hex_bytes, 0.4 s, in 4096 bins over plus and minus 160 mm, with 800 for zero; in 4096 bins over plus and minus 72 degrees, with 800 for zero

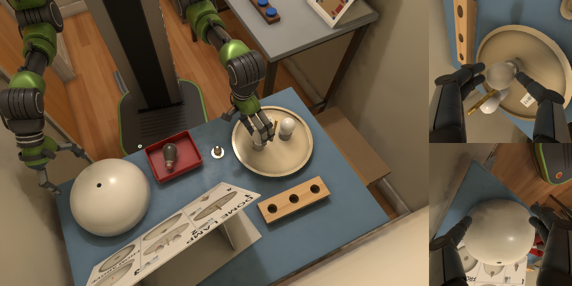R -456 786 328, 22 97 -8, 33 1 95, 99, tips 0 -59 146, 12 58 147, -12 58 147. L 91 789 434, 36 82 -46, -49 58 65, 53, tips 0 36 146, 12 -34 147, -12 -34 147. Base. Camera 868, -5 89 46, 100 5 0

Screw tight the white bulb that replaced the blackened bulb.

80080080080080080036C8008008008008008008008008008277F880B8054D236C948800800800800800800800800800800800800
